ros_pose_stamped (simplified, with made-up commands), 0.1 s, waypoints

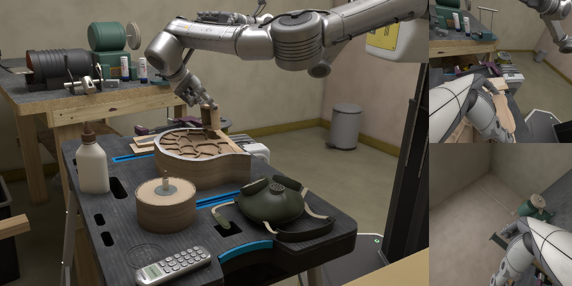R 625 -241 405, 49 87 1, 87 -49 11, 104, tips 9 -10 133, 25 112 135, 7 113 135, -11 113 131. L 637 81 173, -69 -6 -73, -36 89 26, 58, tips 10 0 135, 16 -100 136, 7 -49 67, -11 -46 60. Camera 604 1146 458, 1 -93 -36, -100 -2 0
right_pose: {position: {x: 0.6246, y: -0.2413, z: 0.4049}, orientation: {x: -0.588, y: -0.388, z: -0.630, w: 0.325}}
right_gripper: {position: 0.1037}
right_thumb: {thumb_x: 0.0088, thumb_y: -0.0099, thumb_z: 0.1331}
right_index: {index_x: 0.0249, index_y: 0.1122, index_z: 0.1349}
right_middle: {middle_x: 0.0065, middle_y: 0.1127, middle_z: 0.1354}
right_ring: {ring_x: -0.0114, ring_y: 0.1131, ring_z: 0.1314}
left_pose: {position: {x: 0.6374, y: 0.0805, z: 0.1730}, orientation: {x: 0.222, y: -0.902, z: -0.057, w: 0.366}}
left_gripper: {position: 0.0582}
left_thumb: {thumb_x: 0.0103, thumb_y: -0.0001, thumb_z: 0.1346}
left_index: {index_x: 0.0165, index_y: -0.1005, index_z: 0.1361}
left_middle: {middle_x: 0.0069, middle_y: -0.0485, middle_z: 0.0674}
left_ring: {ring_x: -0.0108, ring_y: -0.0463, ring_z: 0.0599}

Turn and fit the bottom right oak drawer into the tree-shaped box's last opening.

right_pose: {position: {x: 0.6245, y: -0.2418, z: 0.4043}, orientation: {x: -0.588, y: -0.388, z: -0.631, w: 0.325}}
left_pose: {position: {x: 0.6403, y: 0.0814, z: 0.1708}, orientation: {x: 0.216, y: -0.889, z: -0.055, w: 0.401}}
left_gripper: {position: 0.0438}
left_thumb: {thumb_x: 0.0102, thumb_y: -0.0155, thumb_z: 0.1354}
left_index: {index_x: 0.0174, index_y: -0.0856, index_z: 0.1369}
left_ring: {ring_x: -0.0108, ring_y: -0.0454, ring_z: 0.0605}
